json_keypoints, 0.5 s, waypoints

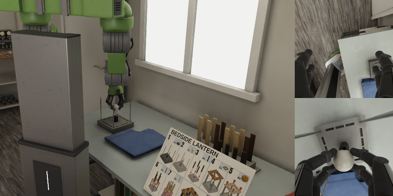R 543 29 133, 0 0 -100, 78 -62 0, 25, tips 19 -21 146, 18 20 146, -18 19 146, -18 -19 146. L 469 422 339, 0 -1 -100, 75 -66 0, 126, tips 18 74 147, 18 -74 147, -18 -74 147, -18 74 147. Base. Camera -1012 -714 826, 89 30 -34, 34 -94 4
{"right": {"points": [543.4, 29.2, 252.9, 525.8, 43.0, 132.9, 560.9, 15.3, 132.9], "thumb": [18.9, -20.7, 145.6], "index": [18.4, 20.1, 145.6], "middle": [-18.4, 18.7, 145.6], "ring": [-18.4, -19.3, 145.8]}, "left": {"points": [469.6, 423.2, 459.2, 524.3, 374.2, 339.4, 414.4, 470.5, 339.0], "thumb": [18.4, 74.0, 146.6], "index": [18.4, -74.1, 146.5], "middle": [-18.4, -74.1, 146.5], "ring": [-18.4, 74.1, 146.5]}, "base": [0.0, 0.0, 0.000]}

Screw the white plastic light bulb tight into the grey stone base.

{"right": {"points": [544.2, 29.9, 243.3, 532.5, 39.1, 123.3, 555.9, 20.7, 123.3], "thumb": [17.6, -14.8, 143.5], "index": [20.4, 10.0, 142.6], "middle": [-16.4, 13.2, 144.6], "ring": [-16.4, -13.3, 143.8]}, "left": {"points": [470.0, 423.3, 459.0, 524.7, 374.4, 339.1, 414.8, 470.6, 338.8]}}
